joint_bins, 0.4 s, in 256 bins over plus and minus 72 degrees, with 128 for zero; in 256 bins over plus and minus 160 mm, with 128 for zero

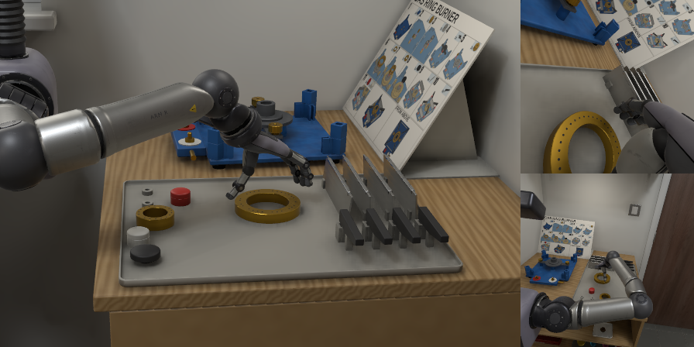R joints 151 82 42 113 -82 -60 6, 470 -266 36, 1 1 -100, 91 41 2, 81, tips 13 -24 95, 17 101 96, 4 103 96, -10 104 93. Torso joints 612. Base. Camera 290 -1520 549, 12 93 -36, 99 -13 2

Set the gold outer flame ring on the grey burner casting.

126 130 125 130 124 132 129 255 128 129 128 128 129 128 128 128 129 128 128 128 128 128 128 128
